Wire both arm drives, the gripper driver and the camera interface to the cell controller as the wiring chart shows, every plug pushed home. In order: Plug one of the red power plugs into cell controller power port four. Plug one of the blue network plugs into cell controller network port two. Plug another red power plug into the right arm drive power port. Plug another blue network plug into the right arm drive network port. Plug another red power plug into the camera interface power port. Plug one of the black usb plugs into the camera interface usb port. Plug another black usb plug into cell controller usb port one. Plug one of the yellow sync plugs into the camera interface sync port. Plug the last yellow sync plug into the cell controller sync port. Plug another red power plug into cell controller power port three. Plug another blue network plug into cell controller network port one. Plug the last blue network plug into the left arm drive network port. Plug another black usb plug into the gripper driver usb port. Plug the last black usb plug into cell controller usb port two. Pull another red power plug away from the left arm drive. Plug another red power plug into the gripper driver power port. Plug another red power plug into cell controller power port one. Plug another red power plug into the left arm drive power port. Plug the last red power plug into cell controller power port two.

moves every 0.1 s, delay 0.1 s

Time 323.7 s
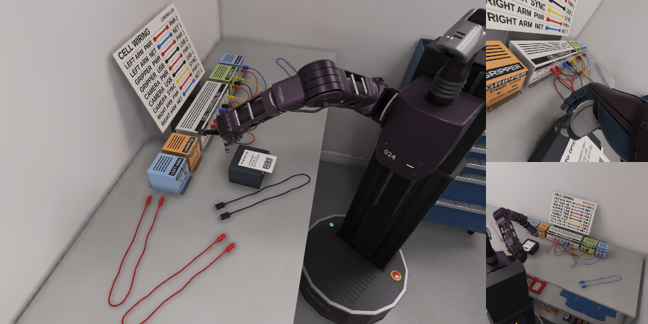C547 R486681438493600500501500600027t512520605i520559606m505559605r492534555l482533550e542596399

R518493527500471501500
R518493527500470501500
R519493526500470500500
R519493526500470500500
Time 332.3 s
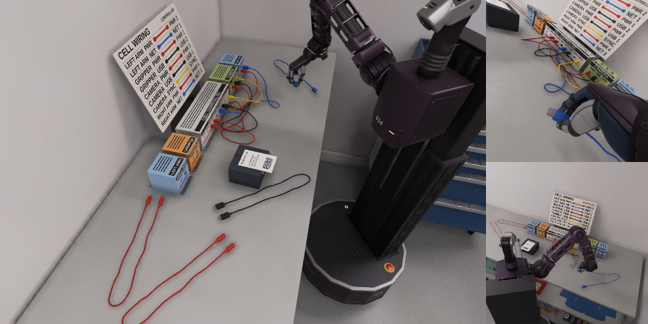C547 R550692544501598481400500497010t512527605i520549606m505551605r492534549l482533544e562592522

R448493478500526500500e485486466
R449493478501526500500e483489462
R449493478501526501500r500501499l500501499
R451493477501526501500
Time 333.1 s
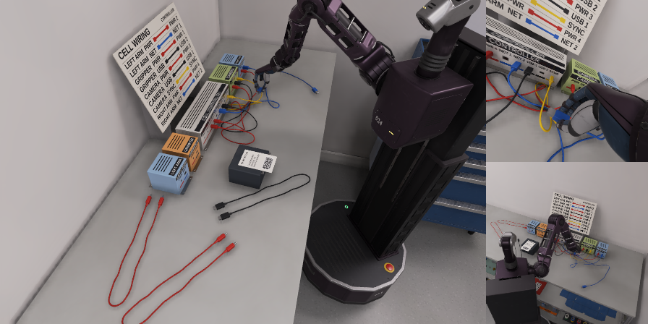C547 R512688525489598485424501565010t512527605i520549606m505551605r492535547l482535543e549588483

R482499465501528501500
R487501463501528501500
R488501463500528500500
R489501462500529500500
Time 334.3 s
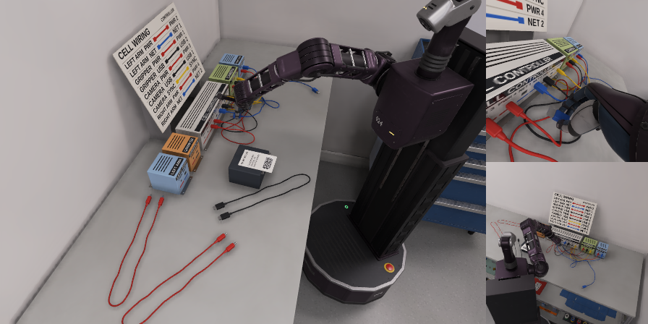C547 R489694490483598504523500597010t512527605i520549606m505551605r492535547l482535543e542613448

hold
R499500500
hold
hold
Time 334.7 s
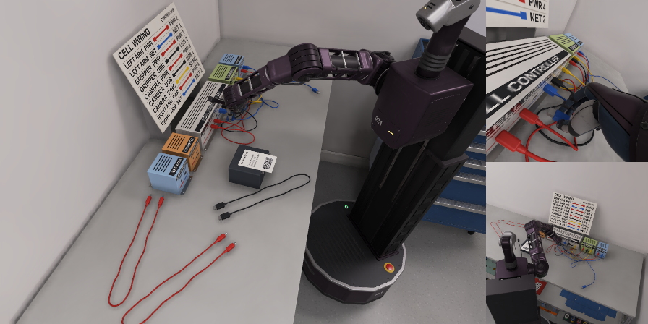C547 R485696491483598505526500597010t512527605i520549606m505551605r492535547l482535543e541615450

hold
hold
R502499499
hold
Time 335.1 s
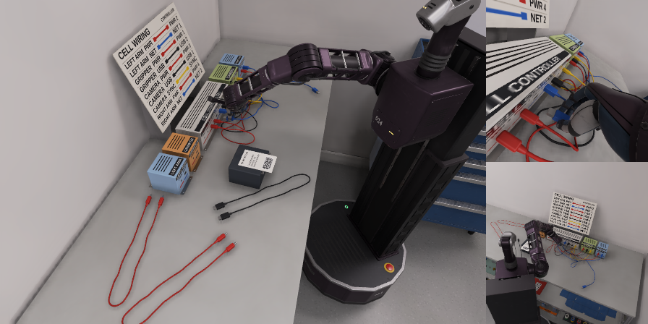C547 R485696491482598505526500597010t512527605i520549606m505551605r492535547l482535543e541615450

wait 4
R502499500
R503498500
hold
hold
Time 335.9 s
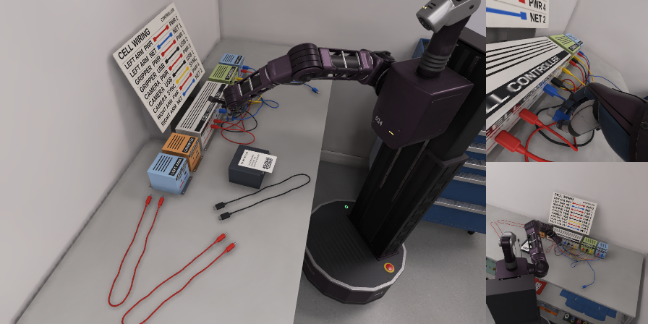C547 R485696491482598505526500597010t512527605i520549606m505551605r492535547l482535543e541614450

hold
R501500499
R500500500500501500500
R497500502500503500500
R494500504501506500500
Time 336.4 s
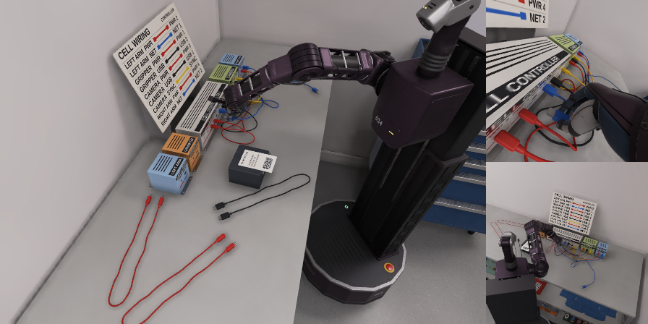C547 R485696491483598505527500596010t512527605i520549606m505551605r492535547l482535543e540615450

R492501505501507500500
R492501505501507500500
R492500505500506501500
R493500504500505501500
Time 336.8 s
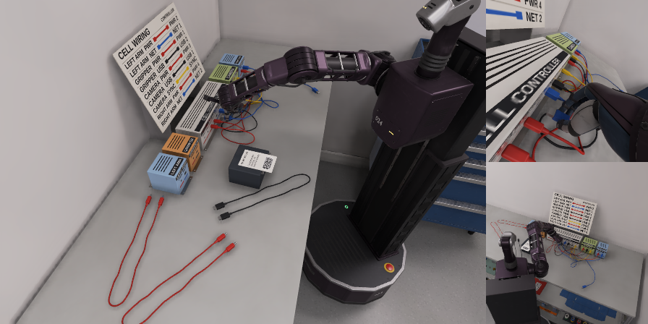C547 R482697493483598507535499594010t512527605i520549606m505551605r492535547l482535543e538620454

R494499503
R495499502
R495499501t504515495i498490496m500495498r499501500
R495500501
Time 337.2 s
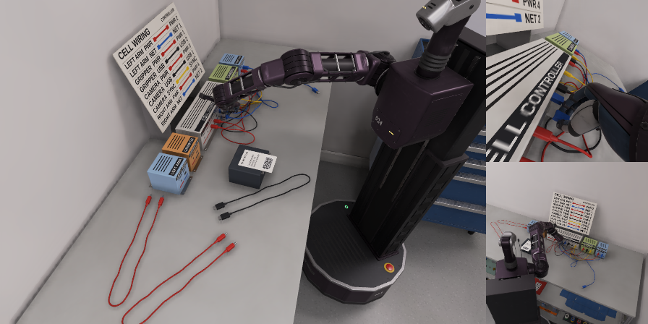C547 R479697495483598508538499592010t512527605i520549606m505551605r492535547l482535543e536623456

R496499500e498509499
R498499500
R498499499
R498499500
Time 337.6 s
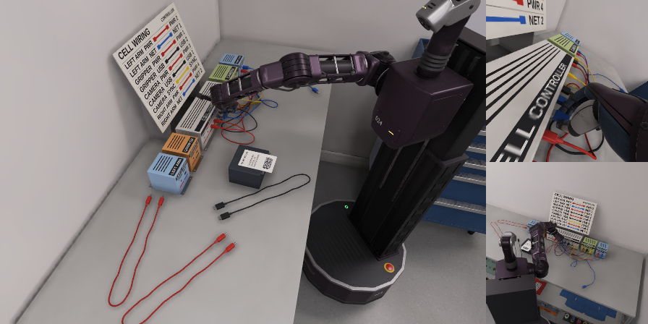C547 R477697495483598508538499592010t513527605i520549606m505551605r491536547l482535543e536625456

hold
hold
hold
Rt505522491i497487495m500491496
Rt506528487i497483493m500488495
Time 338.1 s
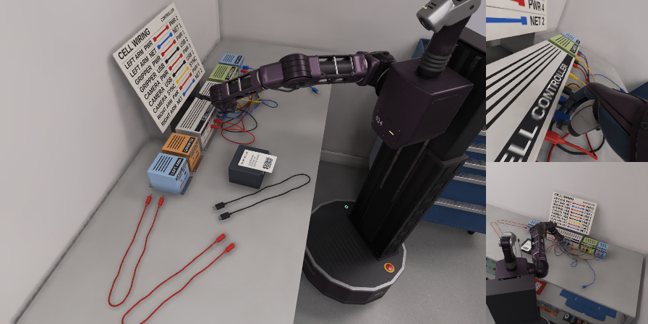C547 R476697495483598508538499592010t512527605i520549606m505551605r491536547l482535543e535626457

R498499500i497483493
R496499500t505528487
R494499500t505528487i493482492m498487494e498509501
R493499500e497512501
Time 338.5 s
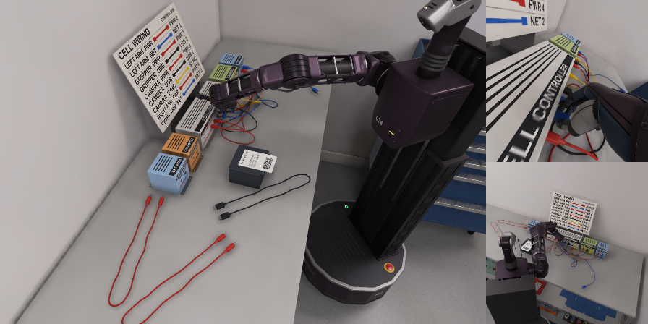C547 R476697496483598508539499592009t513528604i523549606m507551605r491536547l482535543e535627457

R492500500
R492501500t509528487i500483493
R492500500
R491500500e497510505
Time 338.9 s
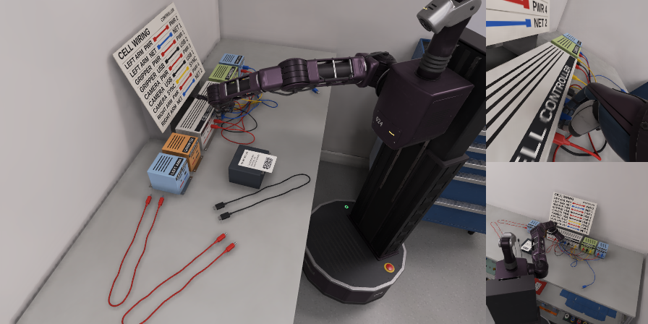C547 R474697496484598508539499592009t510529604i517550606m505551605r491536547l482535543e534631458

Re498509502
hold
hold
R494500499
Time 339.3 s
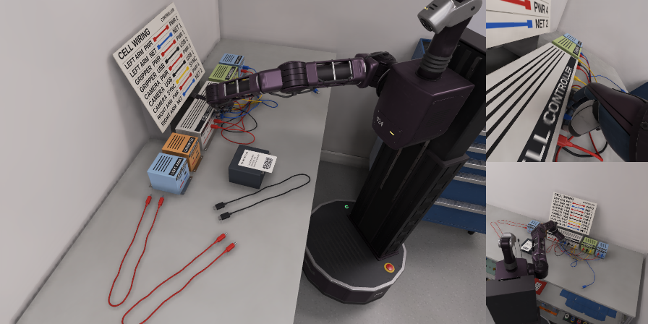C547 R473697496484598508539499592009t510529604i520550606m505551605r491536547l482535543e534632458

Rt510528487i496482492
R496500499
R499500499
R503499498500499500500t512528487i503484494
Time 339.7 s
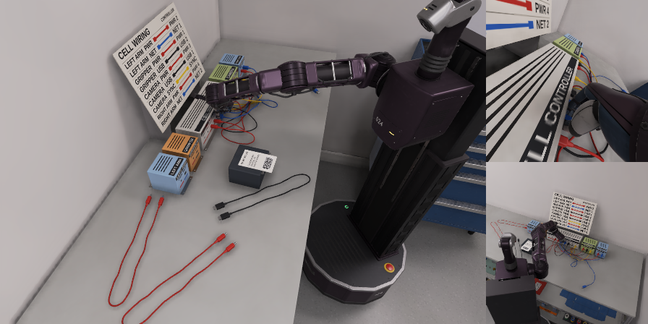C547 R473697496483598508539499592009t509529604i514550606m505551605r491536547l482535543e534632458

R506499498500498500500
R507499499
Ri500482493
hold
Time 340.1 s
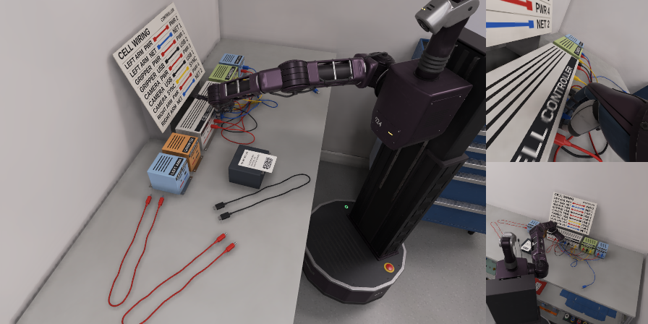C547 R474697496483598508536499593009t513528604i518550606m506550605r491536547l482535543e535629455

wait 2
R502498499t505522491i497487495m499491496
Rt502508498i499495499m500497499
R502496500t500499500i500501500m500501500e499495504
R502494500t500497500i500503500m500503500e499493505
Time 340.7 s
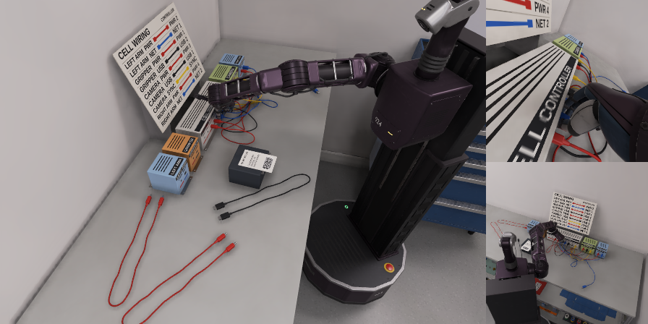C547 R474697496483598508537499593011t514527605i521550607m506551605r491536547l482535543e535629456

R503488499t500496499i500505499m500505499e500487504
R506483497t500495499i499508499m500507500r500500501l500500502e503481501
R509480497t499497500i499505499m500504500r500498505l500499503e504476500
R511482496t499499500m499501500r500499504l501498505e506477498
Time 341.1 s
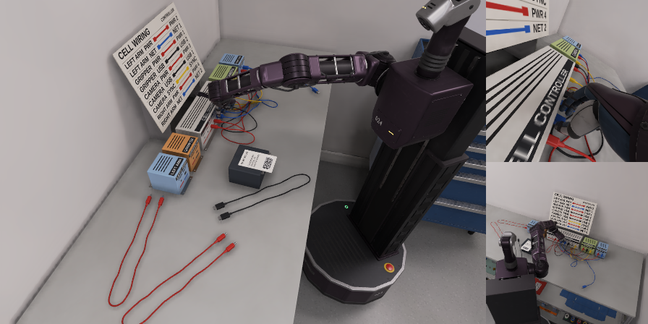C547 R476692496483598508537499593021t513522604i521556606m506557605r491536548l482535544e536621456

R508488497i500499500r501497504l500499503e504485499
Ri500499500m500499500r500498503l500500502e501494501
Rr500499503l500500501
Rl500500501
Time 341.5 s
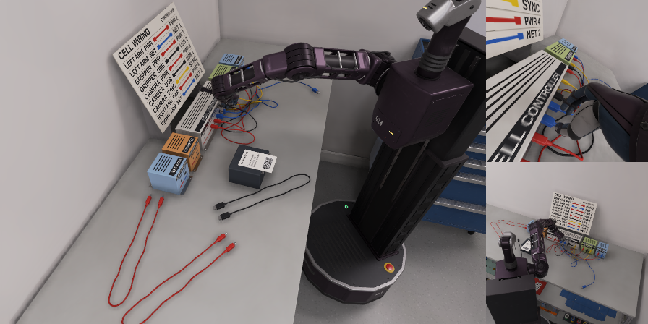C547 R478689495483598508537499593022t513522604i520556605m505557605r492533553l482533548e537617456

Rl500500501
R503498502500497500500t500497500i500504500m500503500r500501501l500500501
R507498508500491500500e505485501
R513498516500483501500i500503500l501500501e508474503
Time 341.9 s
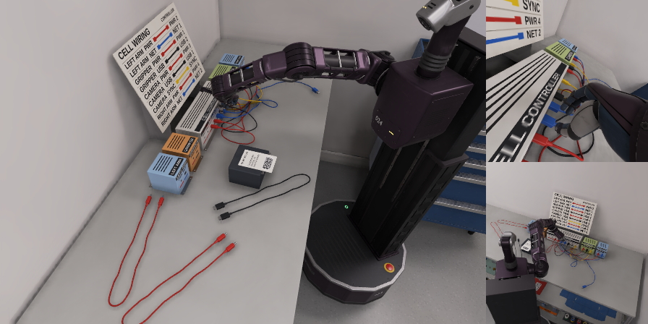C547 R478689496483598507534499594024t512521604i520558605m506558605r492533555l481533549e538615456

R519498524500477501500e511468506
R523497530500473500500
R524497533500471500500
R524497534500471500500
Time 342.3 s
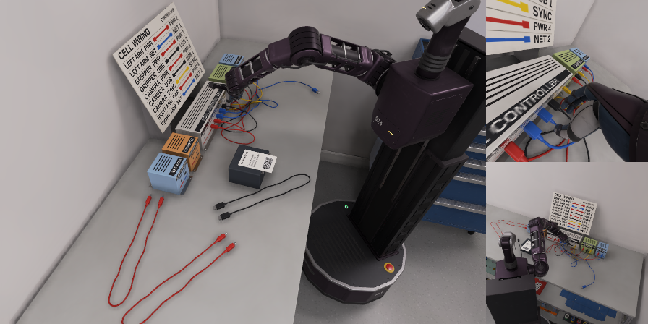C547 R485688506481598501503499600028t512519604i520560605m506559605r492534555l482533550e542603460

R525497534500471500500
R525497533500471500500
R525497534500471500500
R525498533500471500500
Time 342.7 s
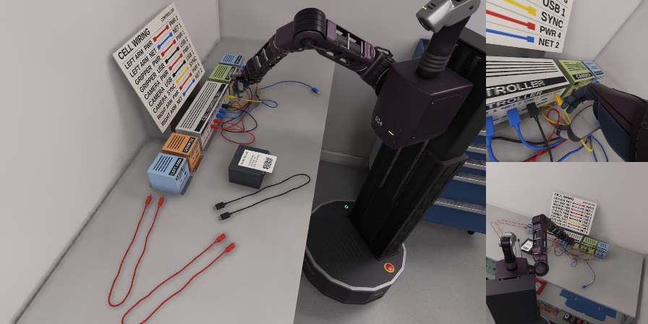C547 R494687519483598494463500593028t512519604i520560605m506559605r492534555l482533550e544596469

R526498533500471501500
R531498531500471501500
R538498529500471500500
R545499526500471500500
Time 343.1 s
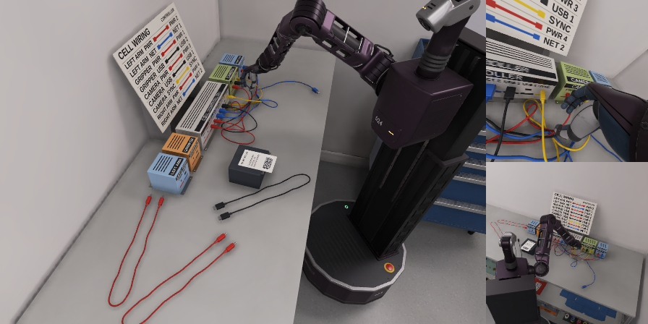C547 R505687533486598488430499571028t512519604i520560605m506559605r492534555l482533550e545594485

R550501523500473500500
R553501520500474500500
R554501519500474500500e519499552
R554501518499475500500e523500553
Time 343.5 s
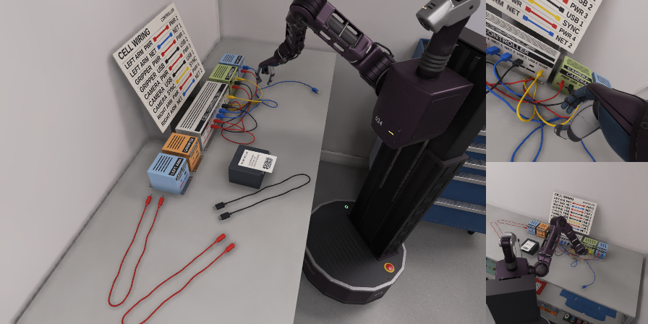C547 R525687542492598484408499540028t512519604i520560605m506559605r492534555l482533550e549594503

R555502519499475500500e522505550
R555501519500475500500e525507546
R554501518500474500500e531506545
R555501518500474500500e538504544
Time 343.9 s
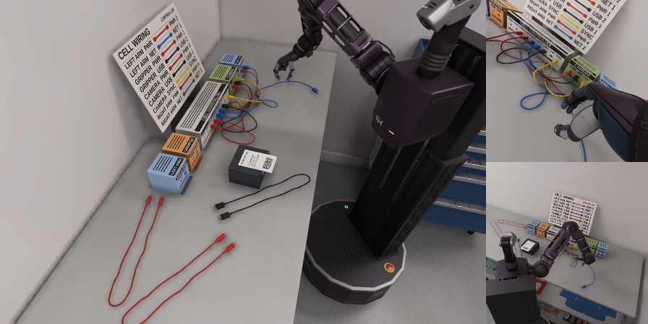C547 R546688550498598482400499506028t512519604i520560605m506559605r492534555l482533550e559595522

R555502519500474499500e536507539
R553503518500475499500e533510534
R549505517500474499500e528515530
R538508513500477499500
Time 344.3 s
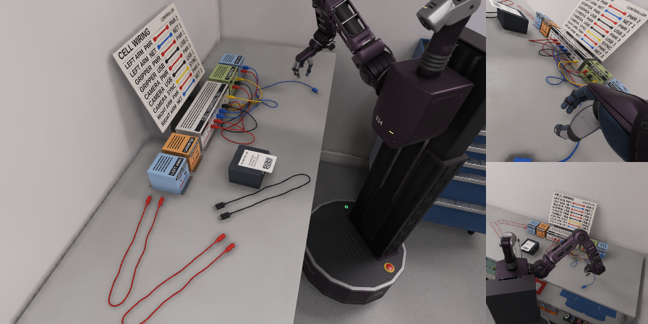C547 R568689558504598482404499471028t512519604i520560605m506559605r492534555l482533550e572598536

R523513508501480499500
R509512503501487499500
hold
R500501500
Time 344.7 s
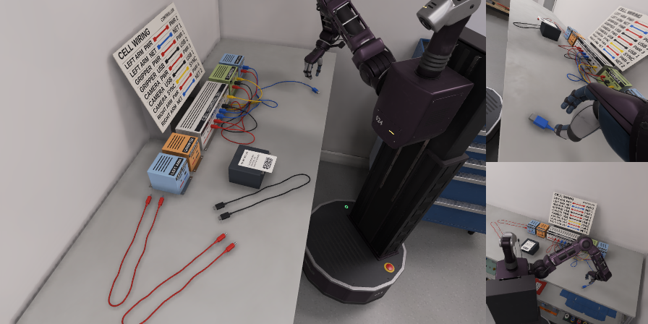C547 R577693561509598483414499449028t512519604i520560605m506559605r492534555l482533550e574604541

hold
hold
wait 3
R498500498
hold
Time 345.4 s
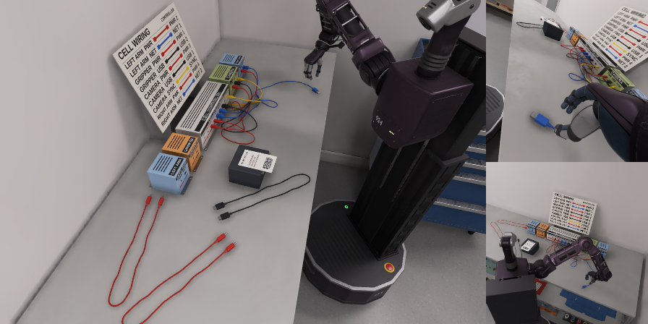C547 R577694562509598484414500449028t512519604i520560605m506559605r492534555l482533550e574604541

hold
hold
R502505495500499500500
R505511491
R507517488
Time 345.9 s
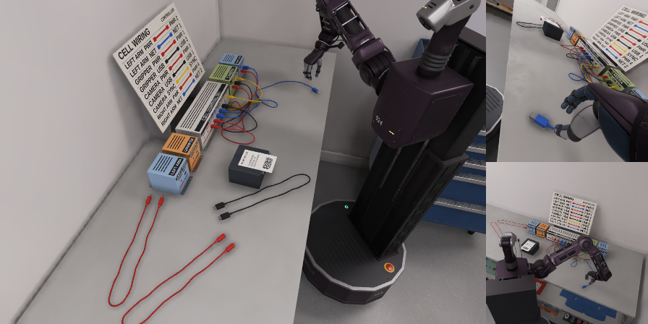C547 R577695560509598484414500449028t512519604i520560605m506559605r492534555l482533550e574605541

R507518489500499499500
R505519491
R503517494
R501515496
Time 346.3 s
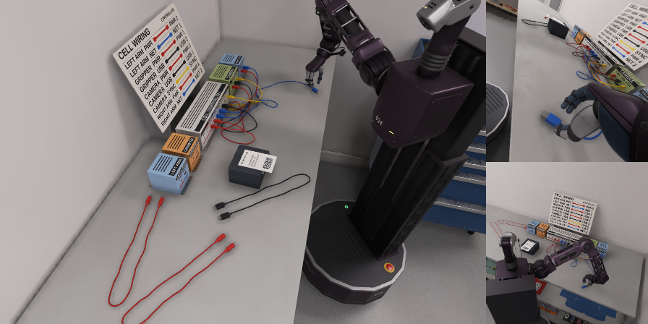C547 R579702557510598484415500448028t512519604i520560605m506559605r492534555l482533550e574608543

R501511498
R500506499
hold
hold
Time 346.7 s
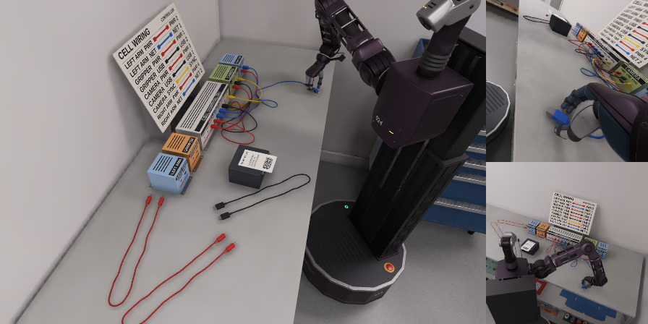C547 R580706557510598484415500448028t512519604i520560605m506559605r492534555l482533550e575611545

hold
R500501499t500505500i500495500m500496500
R500502500
R500502500t500505500i500495500m500496500
Rt500504500i500495500m500495500
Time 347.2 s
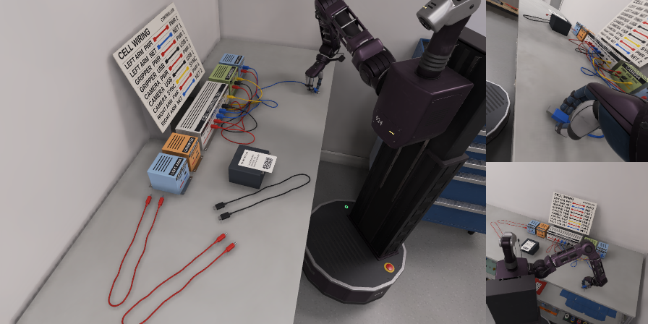C547 R580707557510598484415500448019t513524604i520555605m506556605r492534555l482533550e575611545

Rt500503500i500495500
Rt500503500i500495500m500495500
Rt500504500i500494500m500495500
Rt500499500i499499500m500495500
